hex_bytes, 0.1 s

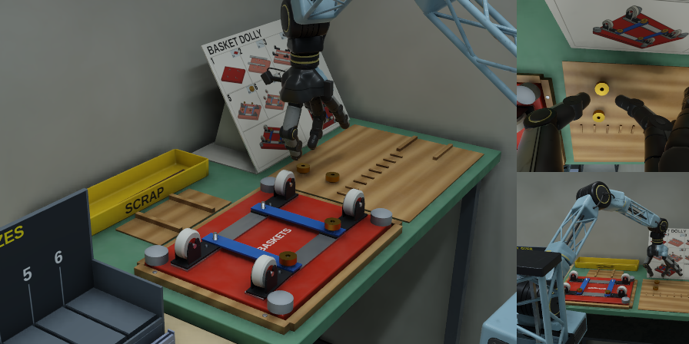R 105 625 1565, 3 100 1, 56 -3 83, 41, tips 0 -33 176, 30 125 157, 0 31 178, -30 124 157. Base. Camera 695, 0 40 91, 100 -1 0

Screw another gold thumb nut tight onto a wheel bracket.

807808825800800800BA4800800800800800800800800800800800800800800800
